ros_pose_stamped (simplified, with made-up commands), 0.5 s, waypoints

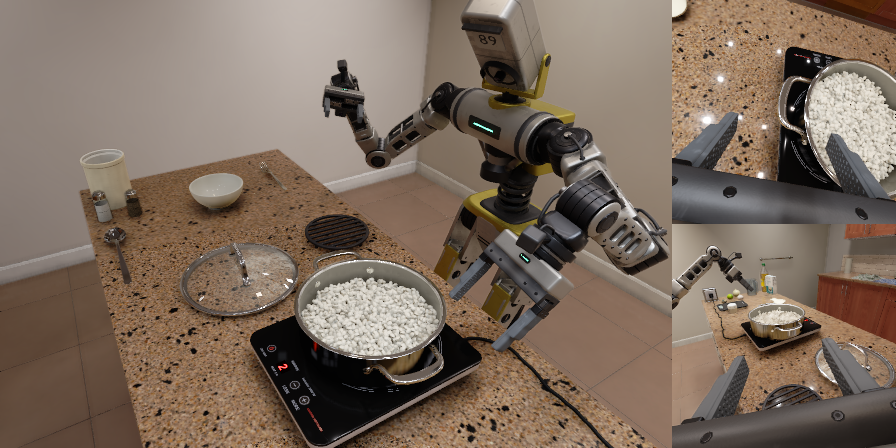R 417 -196 1201, 42 90 -14, 90 -39 20, 77. L 545 511 1126, 63 -11 -77, -3 -99 12, 93. Camera 948 882 1590, -36 -77 -52, -90 43 0
right_pose: {position: {x: 0.4165, y: -0.1964, z: 1.2007}, orientation: {x: -0.595, y: -0.468, z: -0.584, w: 0.294}}
right_gripper: {position: 0.0773}
left_pose: {position: {x: 0.5446, y: 0.5109, z: 1.1260}, orientation: {x: 0.940, y: 0.004, z: 0.336, w: 0.061}}
left_gripper: {position: 0.0925}

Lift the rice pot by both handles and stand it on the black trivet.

right_pose: {position: {x: 0.4425, y: -0.1454, z: 1.1874}, orientation: {x: -0.708, y: -0.357, z: -0.529, w: 0.301}}
right_gripper: {position: 0.0309}
left_pose: {position: {x: 0.5486, y: 0.5102, z: 1.1207}, orientation: {x: 0.940, y: 0.004, z: 0.336, w: 0.061}}
left_gripper: {position: 0.0275}
